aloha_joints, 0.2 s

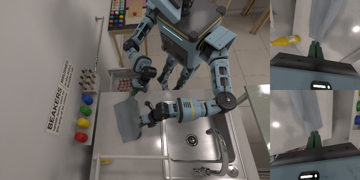R joints 83 -6 -71 82 25 -103 2, 537 85 1048, 63 -9 -77, 71 -34 62, 2. L joints 97 53 -84 91 76 -55 -74, 626 283 1050, 55 -25 -80, -72 34 -61, 2. Torso joints 494. Base. Camera 711 498 1975, -20 -41 -89, -79 61 -11
[1.690, 0.918, -1.469, 1.580, 1.324, -0.954, -1.296, 0.02, 1.442, -0.112, -1.237, 1.438, 0.432, -1.794, 0.042, 0.02, 0.494, 0.000, 0.000, 0.000]

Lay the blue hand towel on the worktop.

[1.686, 0.934, -1.468, 1.600, 1.320, -0.953, -1.290, 0.03, 1.437, -0.116, -1.240, 1.447, 0.428, -1.804, 0.051, 0.03, 0.494, 0.000, 0.000, 0.000]
